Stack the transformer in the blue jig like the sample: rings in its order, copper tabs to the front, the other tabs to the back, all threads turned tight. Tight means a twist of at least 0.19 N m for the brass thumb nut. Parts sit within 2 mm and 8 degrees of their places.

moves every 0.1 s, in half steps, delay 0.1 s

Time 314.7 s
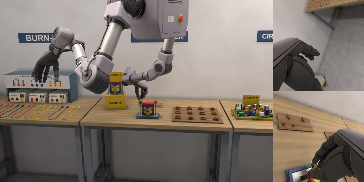C515 R507636721500600501578499563011t512530626i521556625m505556625r489540566l473538560e540567646 L397566560496595468579484442096t515512623i526395624m505394625r484394622l460398603e461554504

Rt503507499
Rt503506499
Rt502502500i500501501m500502500
R498500489500498500500t501497500i500505501m500505500
R495500474498496501500t501493500i501508500m500508500
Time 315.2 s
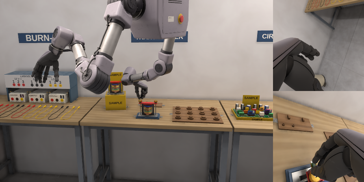C515 R507636721500600501578499563005t514536625i521557625m505556625r489540566l473538560e540567645 L397566560496595468579484442096t515512623i526395624m505394625r484394622l460398603e461554504

R495500474498494501500t500490500i501510500m500510500
R498500489500492500500t500489500i501511500m500511500
R499500498500488500500t500490500i501509500m500509500
R502500499500484500500
R500500500500470500500
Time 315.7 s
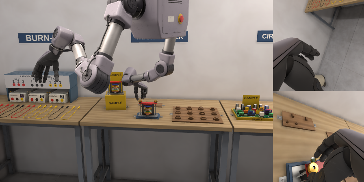C515 R506636716500600500572500569035t515522625i523572625m505572625r489540566l473538560e542568641 L397566560496595468579484442096t515512623i526395624m505394625r484394622l460398603e461554504

R500500500500450500500
R502500499500424500500
R502500499500406500500
R500500500501396502500
R499500498499394503500
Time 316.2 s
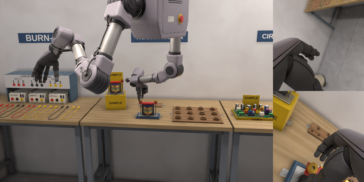C515 R506636716501600499515501599038t515520625i523573625m505573625r489540566l473538560e555570635 L397566560496595468579484442096t515512623i526395624m505394625r484394622l460398603e461554504

R500498500501424502500
R501498502501468502500
R498500501501492502500
R500500500
Rt500502500m500499500
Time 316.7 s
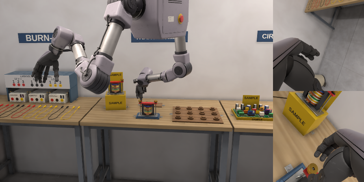C515 R505636716500600500470500595038t515520625i523573625m505573625r489540566l473538560e567569635 L397566560496595468579484442096t515512623i526395624m505394625r484394622l460398603e461554504

R502508499t500501500i500499500
R502520499498502501500t500502500i500498500m500498500
R502522499m500499500
R500516500
R500510500
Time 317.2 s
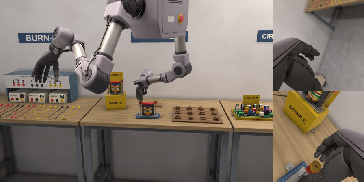C515 R506639716500600500471500596034t515522625i523571625m505571625r489540566l473538560e567569635 L397566560496595468579484442096t515512623i526395624m505394625r484394622l460398603e461554504

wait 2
Rt500501500m500499500
Rt500505500i500496500m500496500
Rt500506500i500495500m500495500
Rt500506500i500495500m500495500
Rt500505500i500495500m500495500
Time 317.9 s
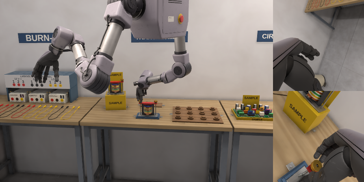C515 R506640716500600500471500596029t515525625i522569625m505569625r489540566l473538560e566569635 L397566560496595468579484442096t515512623i526395624m505394625r484394622l460398603e461554504

Rt500505500i500495500m500495500
Rt500500499i500495500m500495500
Rt500504499i500499500m500499500
Rt501517495i499493498m500494497r500500498l500500498
Rt503530489i499488495m500488494r500500497
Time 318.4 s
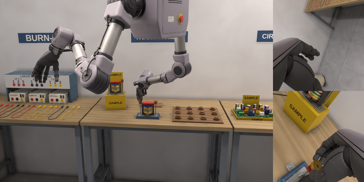C515 R506640716500600500471500596019t515529625i522563626m505563626r489540566l473538560e566569635 L397566560496595468579484442096t515512623i526395624m505394625r484394622l460398603e461554504

Rt504535485i499484494m500485493r500500497l500500497
Ri499484494m500485493r500500497
R499498503500504500500i499484494r500500497l500500498
R499498503502510499500r500500497l500500498
R499498503502514499500t505533485r500500497l500500498
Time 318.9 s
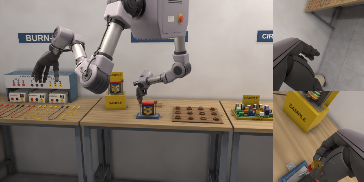C515 R506640716500600500473500596015t514532624i522562625m505562625r489540561l473538556e566569635 L397566560496595468579484442096t515512623i526395624m505394625r484394622l460398603e461554504

R499498503500520500500
R499498503500526500500t507533485r500501497l500501498
R499498503500530500500
R501498502500530500500
R499498503500524500500m500484493r500501499l500501498
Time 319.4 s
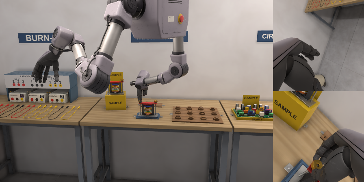C515 R506640716500600500492500600015t512532624i522562625m505562625r488541557l473539553e562569634 L397566560496595468579484442096t515512623i526395624m505394625r484394622l460398603e461554504

R499498503500516500500
R499498503500512500500t511533485i499484494r500502499l500501498
R499498503500510500500
R499498503500510500500
R498500501500512500500
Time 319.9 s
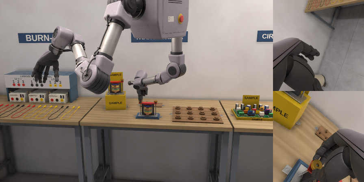C515 R506640716499600500509500600015t511532624i522562625m505562625r488543556l472540551e558569634 L397566560496595468579484442096t515512623i526395624m505394625r484394622l460398603e461554504

R498500501500512500500
R498498501500510500500t512533485
R498498501500510500500
R498500501500512500500
R498500501500512500500t513534485m500484492
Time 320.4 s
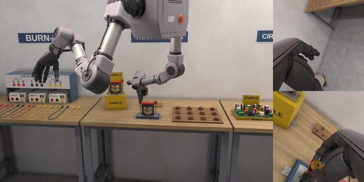C515 R506640716500600500517500599015t511532624i522562625m505562625r488543556l472540551e556570635 L397566560496595468579484442096t515512623i526395624m505394625r484394622l460398603e461554504

R498498501500510500500
R498498501500510500500
R498500501500500500500
hold
Rt513534484i499483494m500485493
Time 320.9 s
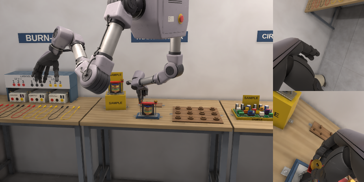C515 R506640716500600500522500598015t513532624i522562625m505561625r488543556l472540551e555570635 L397566560496595468579484442096t515512623i526395624m505394625r484394622l460398603e461554504

hold
hold
R498500501500500500500
hold
hold
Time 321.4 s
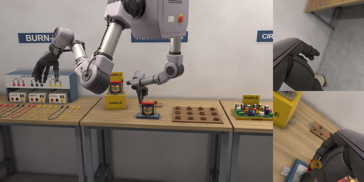C515 R506640716500600500521500598015t514532624i522563625m505561625r488543556l472540551e555570635 L397566560496595468579484442096t515512623i526395624m505394625r484394622l460398603e461554504

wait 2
Rt507520494i499490497m500492497
R498498501t501502500i500499500m500499500
R500498500t500499500i500501500m500501500
R502498499500500500500
R502494499t501500499i500501499m500501499
R502490499500498500500i500501500
R502486499t501500500i500501500m500501500
